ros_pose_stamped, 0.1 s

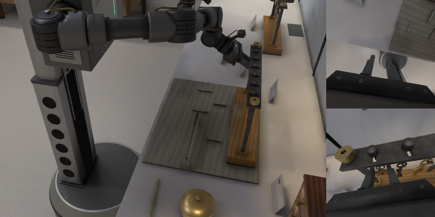R 674 127 952, 82 4 -57, 5 -100 0, 33. L 374 329 981, 0 0 -100, -1 -100 0, 33. Base. Camera 578 -1038 1647, -17 75 -64, 97 23 1
right_pose: {position: {x: 0.6735, y: 0.1274, z: 0.9523}, orientation: {x: -0.886, y: -0.025, z: -0.462, w: 0.011}}
right_gripper: {position: 0.0328}
left_pose: {position: {x: 0.3742, y: 0.3292, z: 0.9814}, orientation: {x: -1.000, y: 0.005, z: 0.000, w: 0.001}}
left_gripper: {position: 0.0327}
base: {forward: 0.0000, left: 0.0000, turn_left: 0.000}

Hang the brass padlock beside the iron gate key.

right_pose: {position: {x: 0.6620, y: 0.1250, z: 0.9600}, orientation: {x: -0.886, y: -0.024, z: -0.462, w: 0.011}}
left_pose: {position: {x: 0.3743, y: 0.3289, z: 0.9814}, orientation: {x: -1.000, y: 0.005, z: 0.000, w: 0.001}}
base: {forward: 0.0001, left: 0.0000, turn_left: 0.000}
